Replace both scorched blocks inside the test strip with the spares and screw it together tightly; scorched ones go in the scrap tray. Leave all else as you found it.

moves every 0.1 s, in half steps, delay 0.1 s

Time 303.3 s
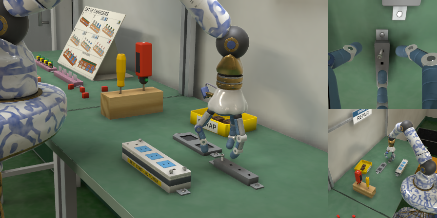C516 R539603525500600500600500502056t500456647i527516647m472516647e478487536

Rt500512500i491495500m510494500
Rt500512500i495497500m505497500
Rt500512500i497498500m504498500
Rt500502499i497498499m503498499
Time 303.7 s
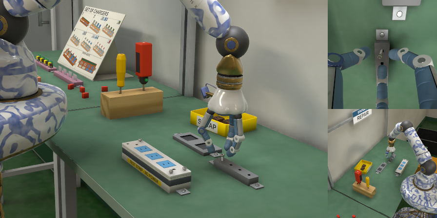C516 R539603525500600500600500502030t500472647i517510647m482510647e478487536

Rt500503498i492496497m508495497
Rt500504500i499500500m501500500
Rt500503500i499499499m502499499
Rt500505499i496497498m504498498
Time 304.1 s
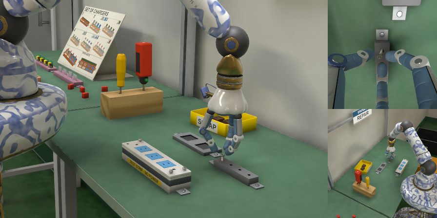C516 R539603525500600500600500502018t500478646i512507645m487507645e478487536

Rt500501501i502501501m498501501
R499506497t500501500i499500500m501500500
R498514496t500498501i504503502m496502502
R498518496t500501500
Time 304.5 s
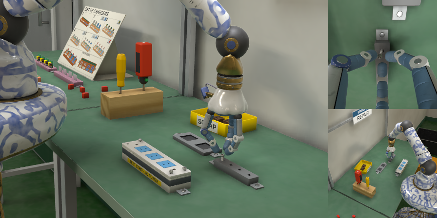C516 R539604524500600500600500502016t500481646i513507645m487507646e478488536

R499516497
R499512497
Ri501500500
hold
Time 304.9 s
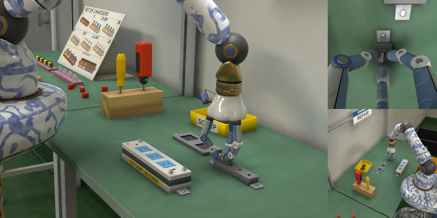C516 R539607524500600500600500502019t500482646i515509646m485508646e480489535

hold
Rt500503500i497498500m503498500
Rt500504500i496498500m504498500
Rt500504500i496498500m504498500
Rt500504500i496498500m505498500
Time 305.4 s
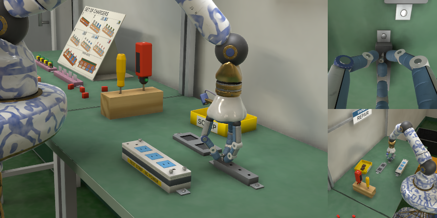C516 R538607524500600500600500502014t500485646i513508647m487507647e480489535

Rt500504500i496498500m504498500
Rt500504500i496497500m504497500
Rt500504500i496497500m505497500
Rt500501499i498498498m503498498
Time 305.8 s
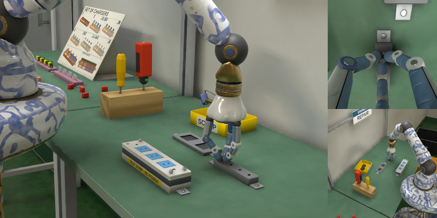C516 R538607524500600500600500502006t500489647i510506647m491505647e480489535

Rt500505497i493496495m508496495
Rt500509495i488494492m512493491
R501498503t500510495i488494493m512493492
R501490503t500507496i491495495m507495495
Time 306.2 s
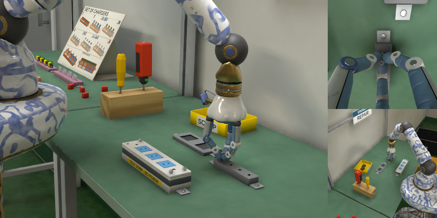C516 R539607524500600500600500502000t500491645i507504645m495503645e480489535

R501480503
R500472504t500507496m507495495
R491470506i491494495m508495495
R470478515
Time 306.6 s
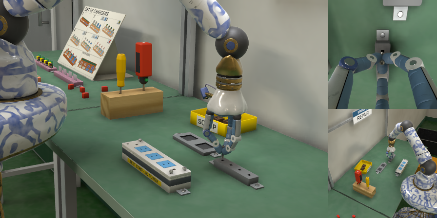C516 R538603525500600500600500502000t500491645i507504645m495503645e478487536

R447486522502498501500t500508496i491494494
R427490528
R413490531i490493494
R405490536
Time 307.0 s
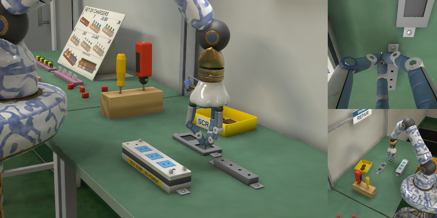C516 R526600529500600500600500503000t500491645i507504645m495503645e472479538

R404492538
R405492536
R411492535
R421492529
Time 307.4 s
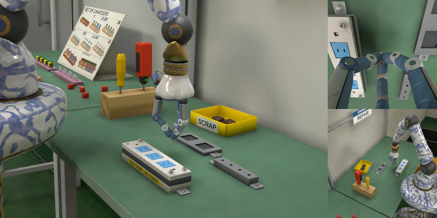C516 R506598537500600500600499503000t500491645i507504645m495503645e462469541

R434494523499500502500
R449496518
R465496516
R481498507
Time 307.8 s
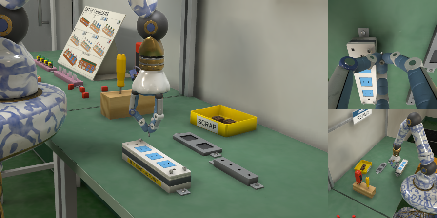C516 R493597542500600500600500503000t500491645i507504645m495503645e454464544

hold
hold
Rt500509495i491492494
hold
